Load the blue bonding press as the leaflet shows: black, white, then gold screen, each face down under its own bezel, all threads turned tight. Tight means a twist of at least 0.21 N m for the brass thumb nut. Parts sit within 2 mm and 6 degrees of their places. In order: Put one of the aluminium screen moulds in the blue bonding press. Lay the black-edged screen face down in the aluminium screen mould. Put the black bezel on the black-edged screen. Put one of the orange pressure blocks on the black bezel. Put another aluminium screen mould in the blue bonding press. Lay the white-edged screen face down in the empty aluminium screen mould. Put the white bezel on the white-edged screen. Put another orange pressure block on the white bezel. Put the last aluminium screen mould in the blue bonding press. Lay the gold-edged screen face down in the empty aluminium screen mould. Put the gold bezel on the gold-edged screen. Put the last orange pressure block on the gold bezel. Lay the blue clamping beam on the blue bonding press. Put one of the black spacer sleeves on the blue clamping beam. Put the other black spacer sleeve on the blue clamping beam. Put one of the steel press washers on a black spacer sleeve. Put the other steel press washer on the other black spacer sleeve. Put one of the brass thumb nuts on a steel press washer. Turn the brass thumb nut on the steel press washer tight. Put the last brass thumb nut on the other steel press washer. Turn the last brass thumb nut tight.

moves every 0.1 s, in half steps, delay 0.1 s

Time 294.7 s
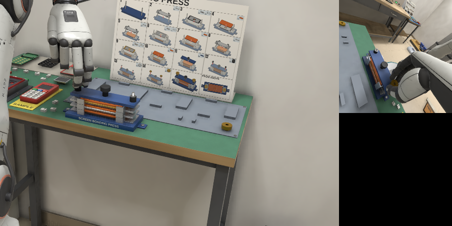C525 R448605516501600499535499406020t530546676i534585678m509590678r486561580l469559572e427537442

Rt494496501i499508500m500502500r500497509l501496506
Rt495499500i500503500r500500506l501498507
Rt497500500r500500504l500500504
R502496494502500502500t498500500r500500503l500501504
R502496492502486502500r500500503
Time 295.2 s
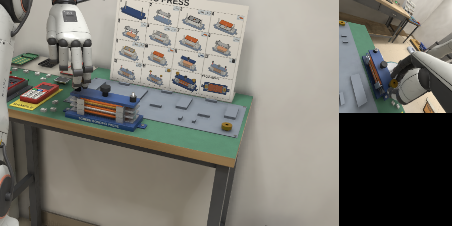C525 R447606515500600499535499406032t523540676i534594678m509593678r486558589l469556581e426537442

R502496494500452502500r500500503
R500496496500422500500r500500503l501499501
R500496496502408500500r500499502l501499501
R500496498504406500500
R500496498504406500500
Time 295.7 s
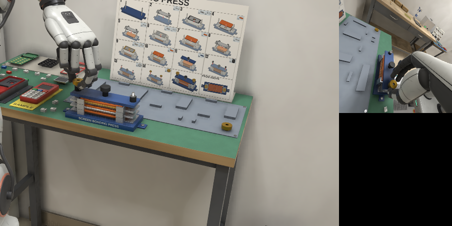C525 R448605515499600499581500442032t522540677i534593678m509593678r486557594l470555584e423531430

R500496496502404498500
R500496496504406498500
R500496498504406500500
R500496498504406500500
R500496496504408500500
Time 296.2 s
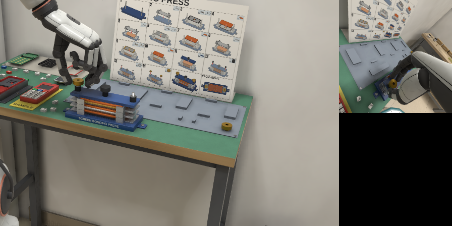C525 R448606515499600498596502527032t522540677i534593678m509593678r486557594l470555584e424524403

R502496496506416500500
R502494498506424500500
R502496498504434500500
R502496498504446502500
R502496498504452502500
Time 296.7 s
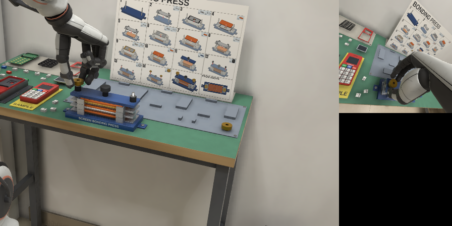C525 R447606515500600498554502584032t522540677i534593678m509593678r486557594l470555584e424524384

R502496498504454500500
R504498498502466500500
hold
R502498500502498502500
hold
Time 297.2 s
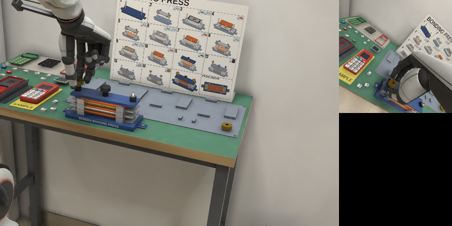C525 R448605515500600499528501596032t522540677i534593678m509593678r486557594l470555584e422524382

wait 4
R500500500
hold
hold
Rt500501500i500501500m500498499
Rt500505500i500497500m500494499
hold
Rt499504500m500496500
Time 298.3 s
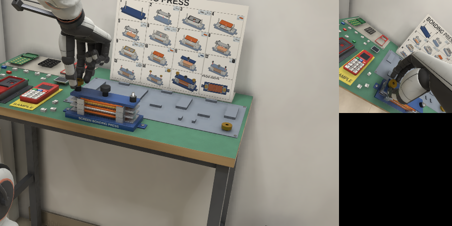C525 R448605515499600500528501596029t522541677i534593678m509591678r486557594l470555584e422524382

Rt499499500i500496501m500496501
Rm500496501
Ri500495500m500501500
Ri500493499m500501499
Rt500504499i500497499m500497499
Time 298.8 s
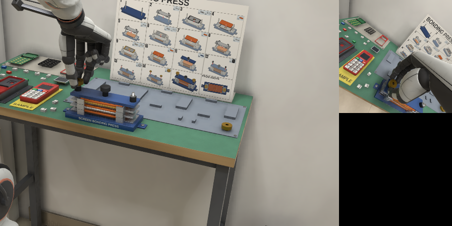C525 R448605515499600500528501596024t521542677i534588679m509586679r486557594l470555584e422524382

Rt501514497i498493498m500491498r500500498l500501498
Rt502523493i497489496m499487495r500500496l501500496
Rt502523493i498488496r500500496l501501496
Rt502518495i499490497m500490496r500500496l501501496
R500500498500514500500t503520494i498489496m500490496r500500496l501501496
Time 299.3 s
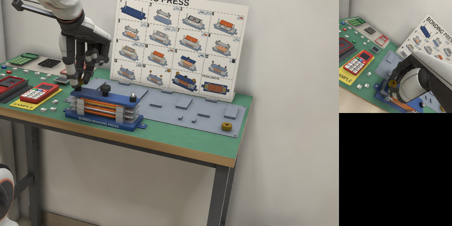C525 R448605515499600500528501596019t521544676i533586678m509584678r486557591l470556581e422524382

R500500498498536500500t503519494r500501496
R500500498498548500500t503522493i498489496m499489495r500501496l500501497
R500500498500550500500t506524492i498488496m499486494r499501496l500501497
R502500498500542500500t508526492i498488496m499484493r499501496l500501497
R502498498500522500500i497488496l500501497
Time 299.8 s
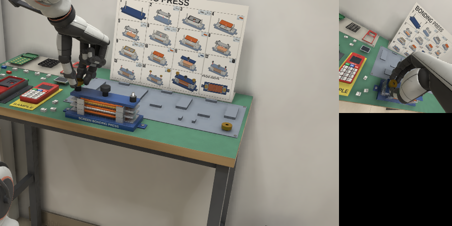C525 R447605515499600500556501583019t516545676i534584677m509586678r486558584l470558575e424524382

R502498500498506498500t511525492r500502498
Rr500502498l500501499
hold
R500498498500514500500t512526492r499502499
R502500498500546502500
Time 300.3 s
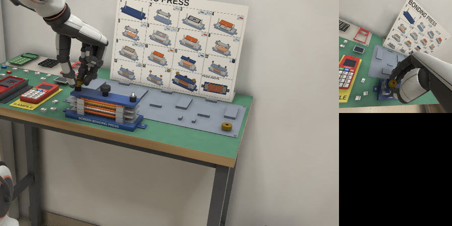C525 R447605515500600499564501577018t516545676i535584677m509584678r486560580l469559573e424524384

R502500498500570500500
R500498500498560500500
R502498498498528500500t513525492
R502500496498508500500
R502500496t515526492
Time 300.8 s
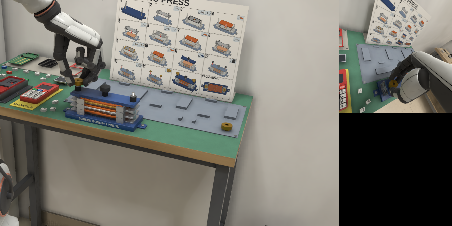C525 R447605515499600501589500546017t516546676i535584677m509584678r485561580l469559573e425523392

Rt514524492
Rt507512497i498495498m499493497
Rt499500500i500501500m500500501
Rt500499500m500501500
Rt500498500i500501500m500502500
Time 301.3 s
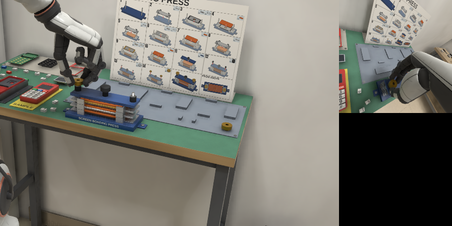C525 R448605515499600500589500545020t515544676i535586678m509585679r485561580l469559573e425523393

Rt501498500i500501500m500502500
Rt501497500i500502500m500503500
Rt503492500i500510499m500510499r500500504l500500503
Rt504493500i499511499m500510499r500500506l501497507
Ri499508501r500498505l500498504
Rt503499500i499502501r500497508l501498506
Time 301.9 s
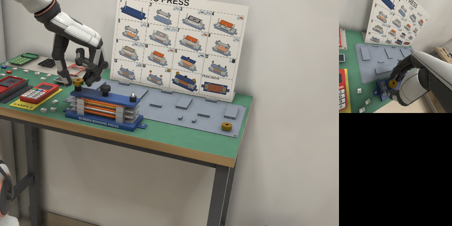C525 R447605515499600500590501545037t518536676i535595677m509595678r485561584l469558576e425523393

Rl501499506
Rt501500501r500500503l501499505
Rr500500503
Rl501500501
hold
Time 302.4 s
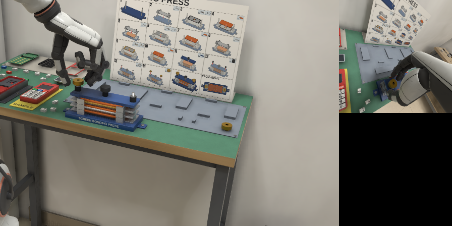C525 R447605515499600500589501545041t521535677i534597678m509597678r486558591l469556583e425523393

R502490500r500499501
R502476498
R514464497500498500500
R536458496500494500500
R566468493500488500500
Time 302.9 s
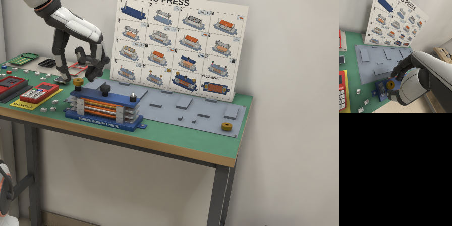C525 R448601515499600500589501545041t521535677i534597678m509597678r486557594l470556584e425523392

R590484491500482500500
R604496491500480500500
R610498490502478498500
R610498490502478498500
R610498488502476498500
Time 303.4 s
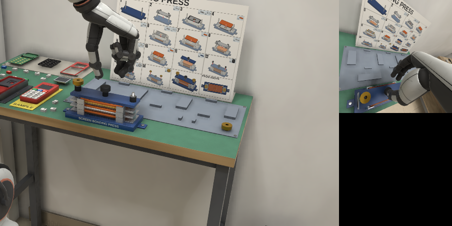C525 R472597513498600499580502559041t521535677i534597678m509597678r486557594l470556584e424523389

R610498490502476496500
R610500490502478496500
R610500490502478498500
R610500488502478498500
R610500488502478498500
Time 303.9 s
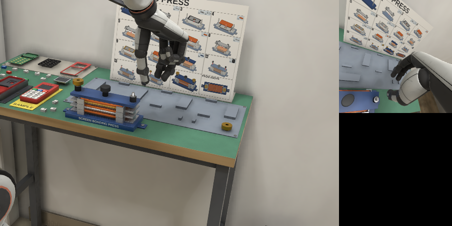C525 R501597510499600498565502576041t521535677i534597678m509597678r486557594l470556584e427523397

R608502491502478498500
R610506490502478498500
R606512491502478498500
R604524491502478498500
R598538491502478498500
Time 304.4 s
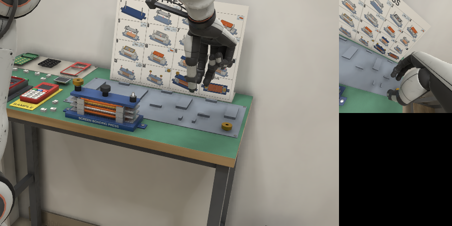C525 R531598507499600498546502589041t521535677i534597678m509597678r486557594l470556584e442526409

R584556492502478498500
R562570495502482498500
R538572496500488498500
R520564497500494498500
R504542498
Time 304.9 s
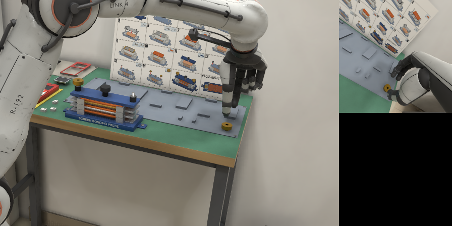C525 R550612506500600499530502595041t521535677i534597678m509597678r486557594l470556584e460534417

R498520498502500500500
hold
hold
R498498498500500498500
hold
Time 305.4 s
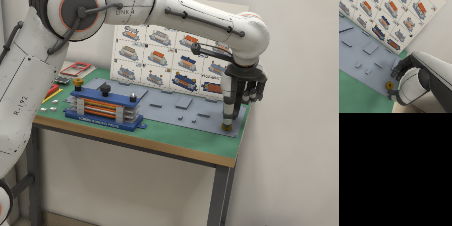C525 R551620506499600499528501596041t521535677i534597678m509597678r486557594l470556584e462535418

R498498500
R498504500
R496514500
R496522498
R498522498
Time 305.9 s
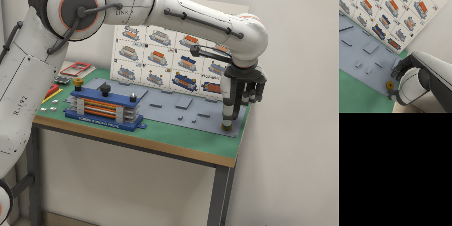C525 R551622506500600499528501596041t521535677i534597678m509597678r486557594l470556584e462535418

R500516498
R498510498
hold
hold
hold
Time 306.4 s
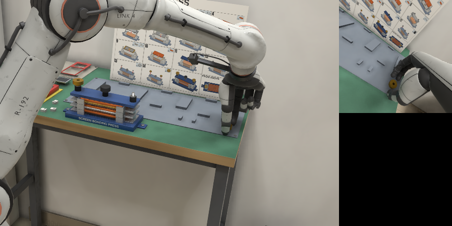C525 R551626506500600499528501596041t521535677i534597678m509597678r486557594l470556584e462535418

hold
R498498500
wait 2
R498498498t500502500i500499500
Rt500506500i500495500m500496500
Rt500506500
Rt500507499i500495500m500496500
R498498500t500508499i500495500m500496500
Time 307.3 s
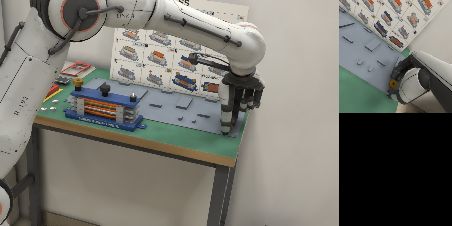C525 R551626505500600499528501596035t521537677i534593678m509594678r486557594l470556584e462535418

Ri500495500m500496500
Rt500504500i500495500m500496500
Rt500499500i500499500m500495500
hold
Rt501504499i499496499m500499500
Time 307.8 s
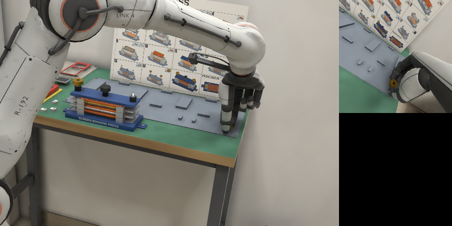C525 R551626506500600499528501596024t521543677i534588678m509588678r486557594l470556584e462535418

Rt501513497i499493498m500498498r500501497l500500498
Rr500500496l501500496
Rt501513496i499493498m500496498r500500496
R498490498t502513496m500495498r500500496l501501496
R498478498r500500496l501501496
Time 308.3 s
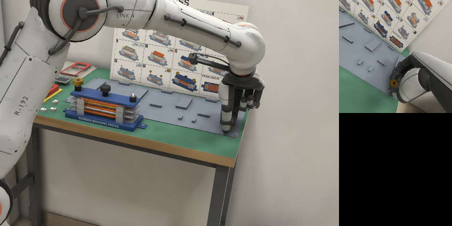C525 R551626506500600499528501596021t520545676i534587678m509588677r486557590l470556580e462535418

R496462498500498500500t502513497i499492498r500501496
R492448498500494500500m499494498r500501496l500501497
R478436497500490500500t502514497r500501496l500501497
R458426498500488500500t503515496i498491497r500501496l500501497
R436428497500486500500t503517495i498490497m500493497l500501497
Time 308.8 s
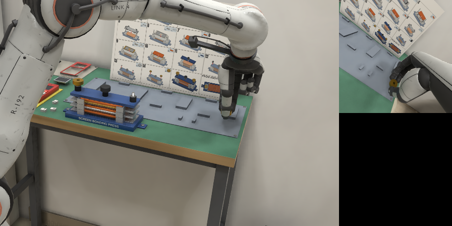C525 R548614505500600499523501597021t520546676i534587678m509588677r486558583l470558575e460533417

R416438496500482500500t503518495r499502498
R402458493498482502500r499502498l500501499
R394472493498482502500
R392484493498482502500
R390490496498482502500
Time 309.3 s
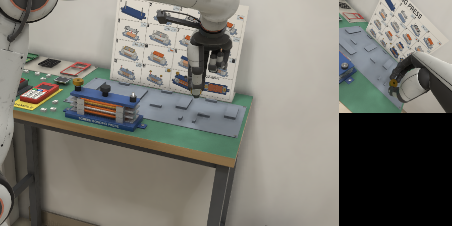C525 R524601505502600499508501600020t521546676i534587678m509588677r486560580l469559572e445527409

R392496495498482502500
R392500493500482504500
R398500493500484504500
R410500497498486502500
R428500498498490502500
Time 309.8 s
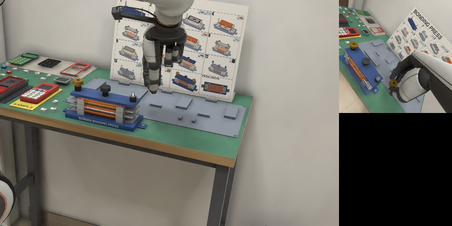C525 R496600504502600499492501600020t521546676i534587678m509588677r486560580l469559572e431523399

R446502497500494504500
R466504498
hold
R498502498
hold
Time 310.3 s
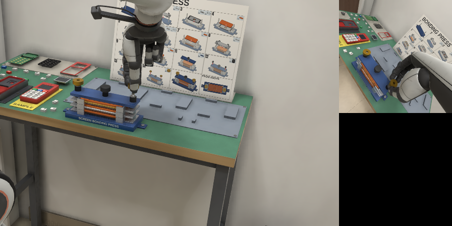C525 R485601504501600499489501599020t521546676i534587678m509588677r486560580l469559572e426523395

hold
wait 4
R502500500
hold
hold
hold
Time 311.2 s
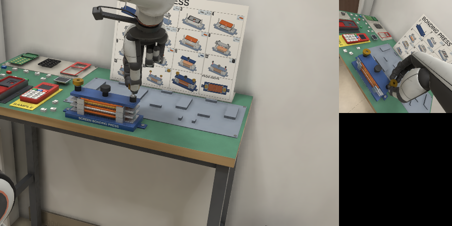C525 R486601504500600499488501599020t521546676i534587678m509588677r486560580l469559572e426523395

R500500496500500502500i498489497r500502499
R500502492500500504500
R500504494
R500504498
R500504498
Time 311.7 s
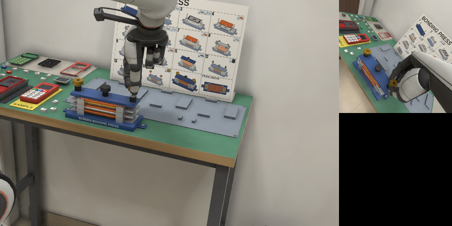C525 R486602503499600499489501599020t521546676i534587679m509588677r486561579l469559572e426523395

R500506498
R500508498
R500508500
R500506500
hold
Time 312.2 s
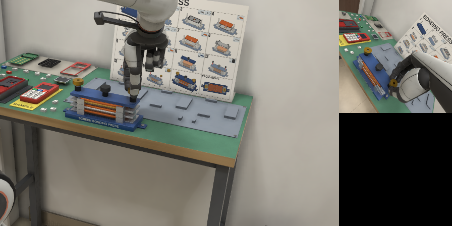C525 R486604503498600499488501599020t521546676i534587679m509588677r486561579l469559572e426523396

hold
R500502498500522500500
R500502498500544500500
R500502498498552500500
R500502498498554500500
R500502498500552498500
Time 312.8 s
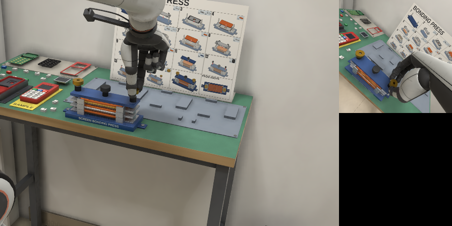C525 R485604503497600499514501599020t520546676i534586679m509588677r486561579l469559572e423523391

R500502498500548498500
R500502498498548498500
R500502498498548498500
R502502498498540498500t504518495i497489496m499493498
R502502498498520498500
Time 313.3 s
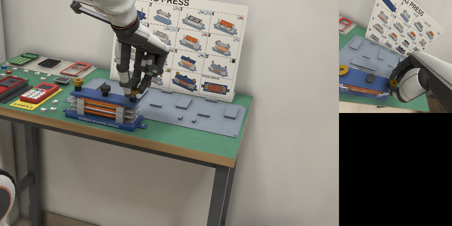C525 R485604503497600500554502584020t521546676i534586679m509588677r486561579l469559572e420524385

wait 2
Rt502514496i499490497m500496499
Rt501506499i500496499m500498500
Rt500499500i500501500m500501500
Rt500499500i499501500
Rt500498500i499502500m500502500
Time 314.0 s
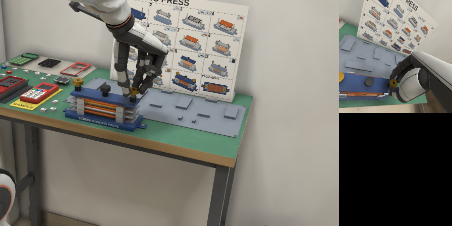C525 R485604503498600499565502576023t522544677i534588679m508588678r486561579l469559572e420524385

Rt500498500i500502500m500503500
Rt500495500i500506500m500505500r500499501l500499501
Rt500490500i500511499m500511500r500497504l501497504
Rt500486499i500514499m500515500r500495506l502496506
Rt500489500i500511500r500498508l501498507
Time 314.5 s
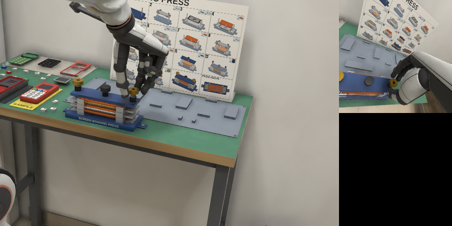C525 R486604503498600499565502576041t522536677i533598678m508597678r486559582l469557575e420524385

hold
Rr500499504l500500503
Rr500500503l500500502
Rr500500503l501500503
R502500500r500500503
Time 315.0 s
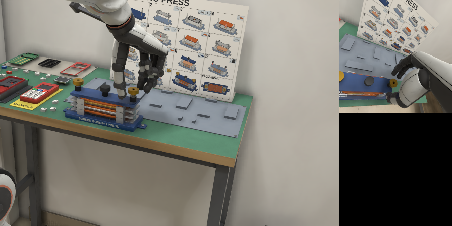C525 R486604503498600499565502576058t521527677i533606678m508606678r486557591l469556582e420524385

R511500515500500498500r500500503l501500502
R520500533
R510500542500500498500
R496500542
R502500542
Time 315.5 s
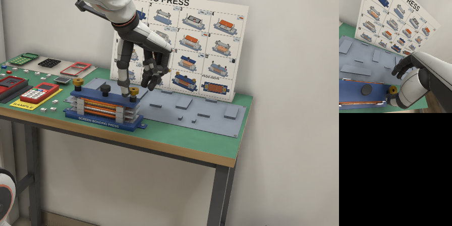C525 R488605510499600498565502576064t521521677i533606678m508606678r486557594l470556584e423523390

R522500537t501508499
R537498520t499509499
R546498498t496509499
R541498476t493507499
R526500459t488502499
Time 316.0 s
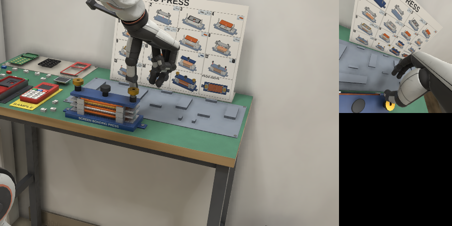C525 R495605516499600498565502576053t528532676i533606678m508606678r486557594l470556584e427523398

R500500454t491496500
R478502457t494492501
R461502476t498490501m501500500
R454502496t501489501
R461502518t506490501
